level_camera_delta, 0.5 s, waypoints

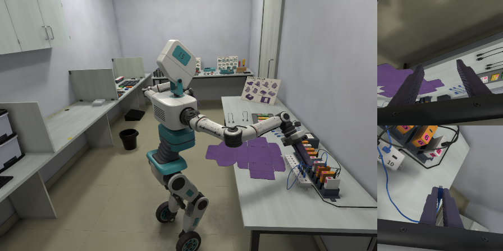R 564 659 941, 41 78 -48, 28 -61 -74, 11. L 40 647 1881, 53 82 -24, 41 0 91, 70. Base. Camera 860, -2 40 91, 100 6 0

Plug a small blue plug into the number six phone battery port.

R535478530468415530489 L500500500501501500500 B500500500
